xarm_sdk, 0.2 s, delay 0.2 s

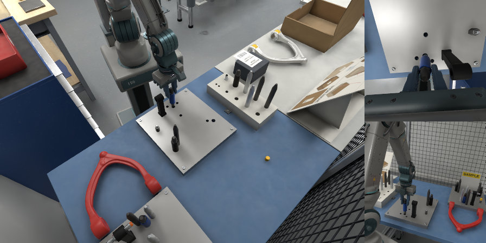R 396 42 112, 0 1 -100, 21 -98 0, 24. Camera 934 -162 711, -53 24 -81, 47 88 -4
arm.set_servo_cartesian([395.7, 42.5, 111.7, -179.7, -0.1, 12.3])
arm.set_gripper_position(189)

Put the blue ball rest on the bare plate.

arm.set_servo_cartesian([396.5, 43.5, 103.2, -179.7, -0.2, 12.3])
arm.set_gripper_position(0)
